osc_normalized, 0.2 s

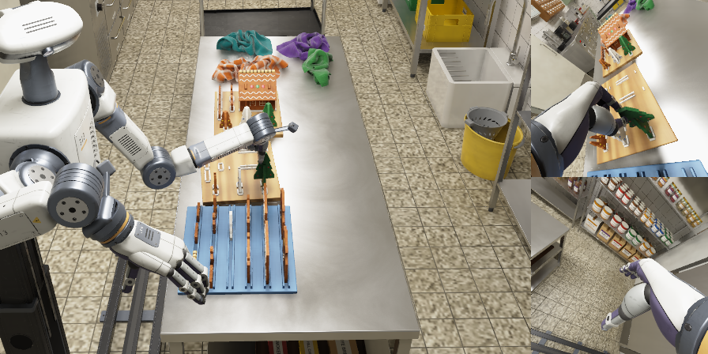R 365 -507 1430, 0 0 -100, 100 0 0, 96, tips 15 -12 123, 21 106 124, 4 106 125, -13 107 122, -28 104 102. L 522 500 986, 1 8 -100, 19 -98 -7, 0, tips 15 -36 124, 17 -54 126, 6 -46 63, -10 -43 56, -21 -40 52. Base. Camera 511 -1254 2189, 1 81 -59, 100 -1 1

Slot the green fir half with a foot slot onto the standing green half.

[0.000, 0.000, 0.000, 0.000, 0.000, 0.000, -1.00, 0.000, 0.000, 0.000, 0.000, 0.000, 0.000, 0.000, 0.000, 0.000, 0.000, 0.000, 0.000, 0.000, 0.000, 0.000, 0.002, -0.006, -0.077, 0.000, 0.000, 0.000, 1.00, 0.000, 0.000, 0.000, 0.000, 0.000, 0.000, 0.000, 0.000, 0.000, 0.000, 0.000, 0.000, 0.000, 0.000, 0.000, 0.000, 0.000, 0.000]
